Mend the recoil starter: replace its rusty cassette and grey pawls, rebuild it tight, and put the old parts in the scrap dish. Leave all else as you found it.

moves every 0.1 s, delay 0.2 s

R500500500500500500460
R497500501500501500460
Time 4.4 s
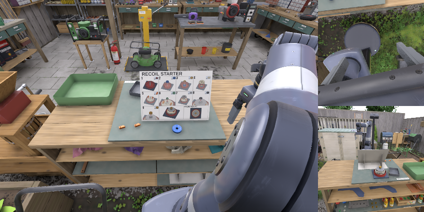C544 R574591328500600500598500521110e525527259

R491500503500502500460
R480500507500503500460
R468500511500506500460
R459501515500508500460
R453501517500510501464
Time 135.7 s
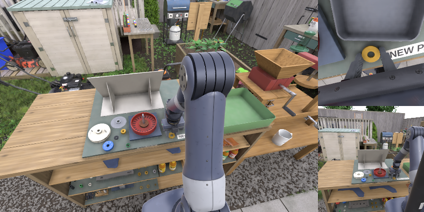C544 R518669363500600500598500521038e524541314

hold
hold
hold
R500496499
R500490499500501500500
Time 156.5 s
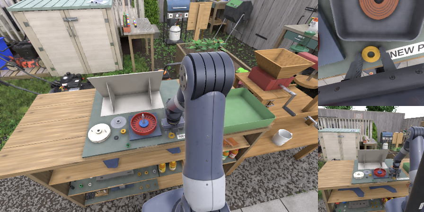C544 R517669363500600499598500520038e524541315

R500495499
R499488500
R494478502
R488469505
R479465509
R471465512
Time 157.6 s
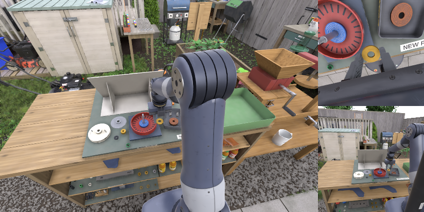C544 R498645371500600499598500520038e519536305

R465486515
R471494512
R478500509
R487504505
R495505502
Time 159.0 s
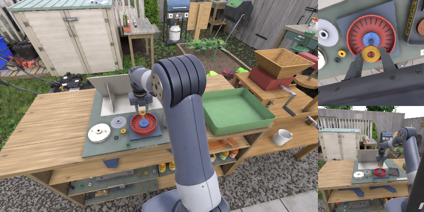C544 R477640380500600499598500520038e509542312

hold
R501505499
R501511499501500500500
R501514500
R500515500
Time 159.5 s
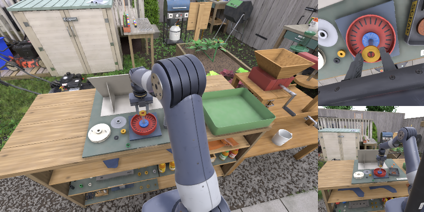C544 R478641380500600499598500520038e509542312

R501514499
R501513499
R501518500
R501524499
R501525499
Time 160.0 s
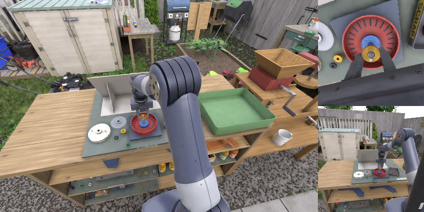C544 R478650380500600500598500520038e508544315

R500522499
R500515500
R501508500
hold
R501501499
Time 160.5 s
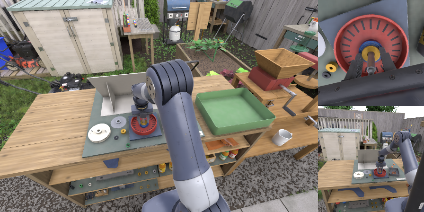C544 R477661380500600500598500520038e505548320

hold
hold
R501501499500500500511
hold
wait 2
R501495499
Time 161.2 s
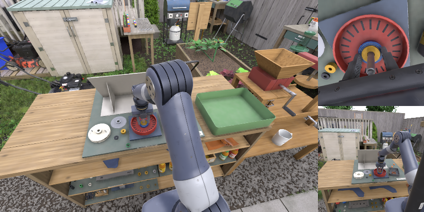C544 R478662380500600500598500520049e505549320

R501490499
R501480500
R501469500
R501464499
R501464498
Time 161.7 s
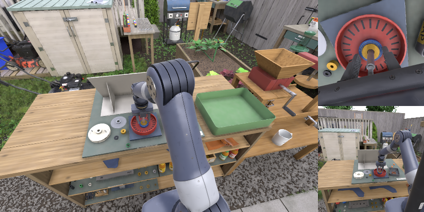C544 R478657380500600500598500520049e506547318

R496469498500500500494
R488475497
R475484494
R461490491
R452496488
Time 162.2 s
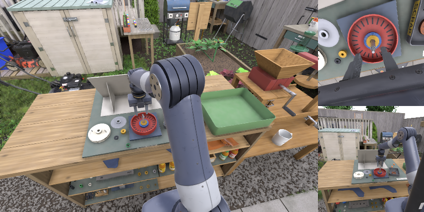C544 R475640379500600500598500520043e508542312

R448501488
R448504488
R449507488
R449509488
R450512489
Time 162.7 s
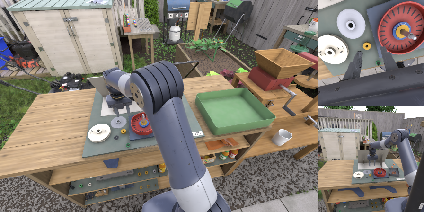C544 R450639374500600500598499520043e497546311

R453515489
R456518489
R464520491
R474521494
R485517496
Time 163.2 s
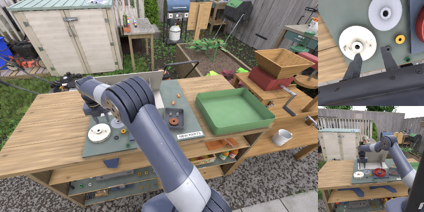C544 R423646368501600500598499520043e481558313

R494512498
R499507499500500501500
hold
hold
hold
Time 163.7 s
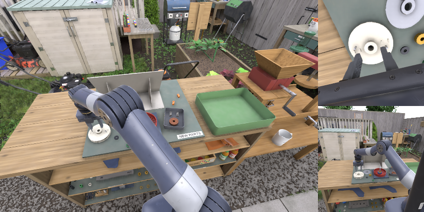C544 R415655366500600500598500520043e475564314

hold
R501504500
R500510501
R500516501
R501517500
R502513499
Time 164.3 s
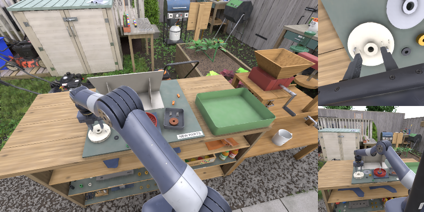C544 R415658367500600500598500520043e474565315

R501507499
R501503499
hold
hold
R501498500500500500460
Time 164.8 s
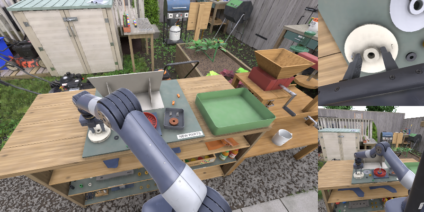C544 R415664367500600500598500520043e473568316

R501498500500500500460
R501499499500500500460
R501499499500500500466
hold
hold
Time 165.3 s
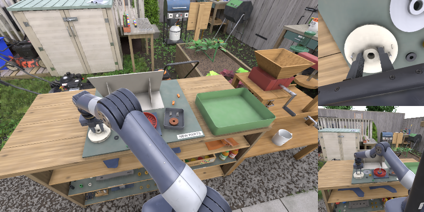C544 R415664367500600500598500520033e473568316

R502493499
R504485500
R512474502
R523467504
R534465506
R541466507
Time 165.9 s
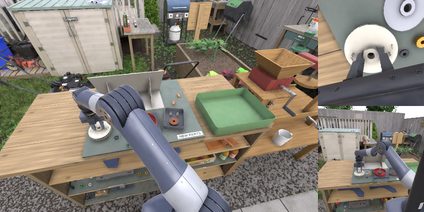C544 R418656367500600500598500520033e475565315

R546468509
R547472509
R548474509
R549476509
R551479510
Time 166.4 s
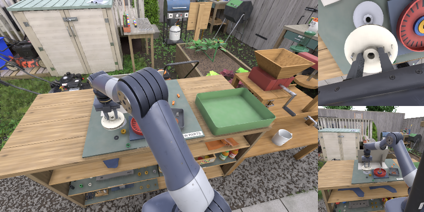C544 R441640372500600500598500520033e490550312

R552482510
R550487510
R547492509
R539499507
R528506505
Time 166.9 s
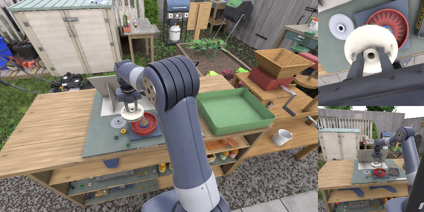C544 R467631378500600500598500520033e505541309

R516509503
R507508501
hold
R501501499
hold
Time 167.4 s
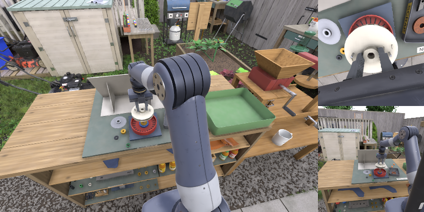C544 R478634380500600500598500520033e510540310

hold
R500503500
R500508501
R500513501
R501514500
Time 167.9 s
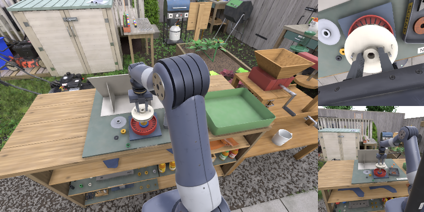C544 R477636380500600500598500520033e510540310

R501512499
R501511499
R500517499
R501522499
R501522499
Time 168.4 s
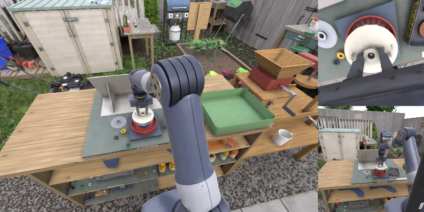C544 R477644380500600500598500520033e509543313

R501519500500500501500
R500514500
R501508499
hold
hold
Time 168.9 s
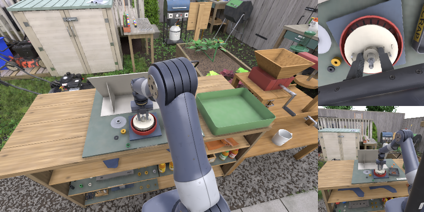C544 R477654380500600500598501520033e507546317

R501500499500500500510
R501500499500500500509
hold
hold
R501498500
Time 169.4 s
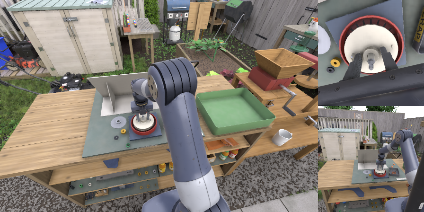C544 R477655380500600500598500520042e507546317

R501493500
R501487499
R500477499
R501470499
R504470500
R510475501501500500492
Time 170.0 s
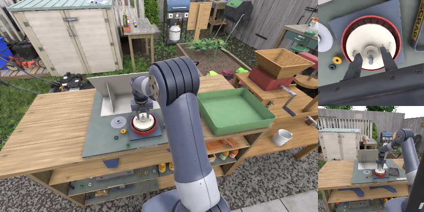C544 R477649380500600500598500520042e508544315

R523482506502500500500
R536486511502500501500
R544493517503500501500
R547497522504499501500
R547502527504499501500
